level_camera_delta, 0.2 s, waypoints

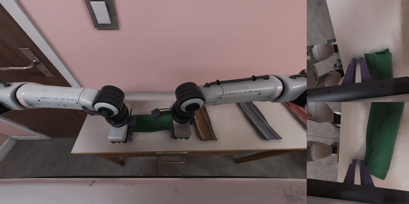R 92 460 174, 0 100 1, 1 -1 100, 14. L -109 460 161, 0 100 0, 0 0 100, 14. Base. Head 0 52. Camera 1278, 0 79 61, 100 0 0

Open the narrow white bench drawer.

R499489494499499500500 L503490497500499500500 B500500500
